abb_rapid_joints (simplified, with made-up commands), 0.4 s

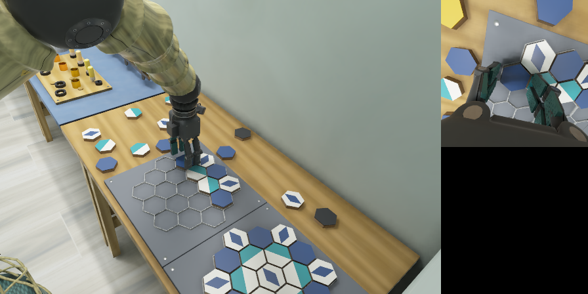R joints 133 28 24 104 -52 -47 43, 743 -244 849, 0 0 -100, -8 -100 0, 64. Torso joints 546. Base. Camera 304 -825 1488, 55 54 -64, 74 -67 6
MoveAbsJ [133.1,27.6,23.5,104.3,-52.4,-47.4,43.3], v10, fine, tool0;
g_MoveTo 64.0;
Set_torso [546.1];
Set_base [0.0,0.0,0.0];

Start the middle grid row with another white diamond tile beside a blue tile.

MoveAbsJ [130.8,25.8,28.5,99.6,-51.4,-51.4,36.7], v150, fine, tool0;
Set_torso [547.3];
